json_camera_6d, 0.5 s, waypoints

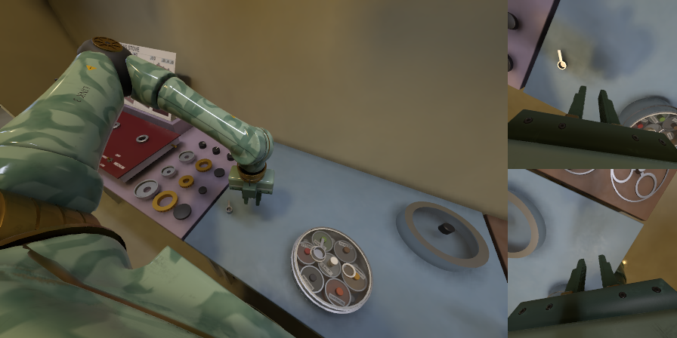R 491 277 249, 0 68 73, 9 73 -68, 25. L -5 93 511, 0 68 73, 99 11 -9, 24. Base. Camera 553, 0 -68 -73
{"right": {"position": [0.491, 0.277, 0.249], "rotation": [0.996, -0.063, 0.062, 0.088, 0.727, -0.681], "gripper": 0.025}, "left": {"position": [-0.005, 0.093, 0.511], "rotation": [0.142, -0.724, 0.675, 0.990, 0.106, -0.095], "gripper": 0.024}, "base": [0.000, 0.000, 0.000]}

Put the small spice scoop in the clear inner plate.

{"right": {"position": [0.491, 0.277, 0.249], "rotation": [0.996, -0.063, 0.061, 0.087, 0.728, -0.680], "gripper": 0.025}, "left": {"position": [-0.085, 0.094, 0.579], "rotation": [-0.056, -0.733, 0.678, 0.998, -0.031, 0.049], "gripper": 0.024}, "base": [0.000, 0.000, 0.001]}
